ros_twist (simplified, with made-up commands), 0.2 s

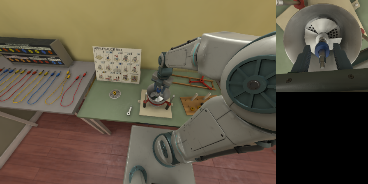R 374 66 174, 1 0 -100, -49 -87 0, 42. Base. Camera -4 159 651, 58 7 -81, 12 -99 0

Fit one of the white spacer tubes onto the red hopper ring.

twist: {linear: {x: 0.000, y: 0.001, z: 0.030}, angular: {x: 0.00, y: 0.00, z: 0.00}}
gripper: {position: 0.042}
cmd_vel: {linear: {x: 0.000, y: 0.000}, angular: {z: 0.00}}
